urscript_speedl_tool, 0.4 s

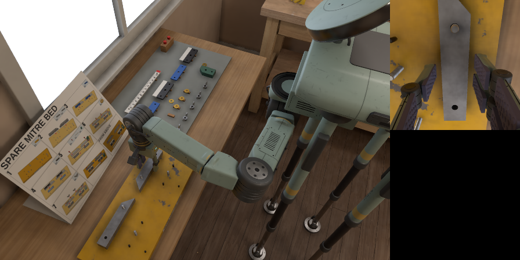R -157 953 589, 0 100 0, -92 0 40, 46. Base. Camera 1007, 1 79 61, 100 -1 0

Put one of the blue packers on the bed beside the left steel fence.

speedl(in_tool([-0.139, 0.072, -0.084, 0.00, 0.00, 0.00]), a=5)
rq_move(158)
set_base([0.000, 0.000, 0.000])
